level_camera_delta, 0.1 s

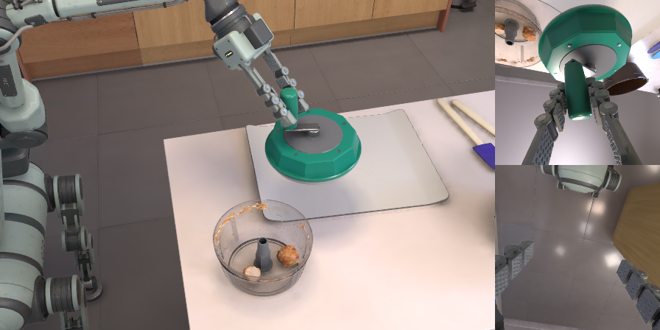R -622 598 568, 0 100 0, 98 0 20, 116. L 59 580 742, 56 74 -36, 56 -2 83, 28. Camera 831, -2 69 72, 100 3 0

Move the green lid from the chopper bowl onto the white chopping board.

R500500500 L521510539501492495472
